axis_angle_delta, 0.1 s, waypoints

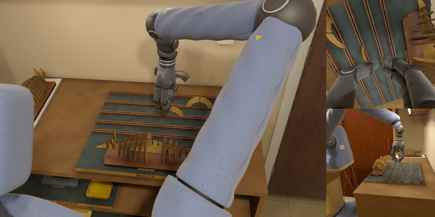R 771 -157 132, -8 3 -100, -94 34 9, 10, tips 0 -16 175, 15 16 178, -15 17 178. Base. Camera -147 -307 905, 75 14 -65, 15 -99 -4

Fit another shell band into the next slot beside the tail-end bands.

position: 3.8 -0.6 -1.2; rotation: -0.06 -0.08 0.99 14.6; gripper: 1.4; thumb: 0.0 -0.3 0.1; index: 0.0 0.2 0.0; middle: 0.0 0.1 0.1
base: 0.0 0.0 0.0
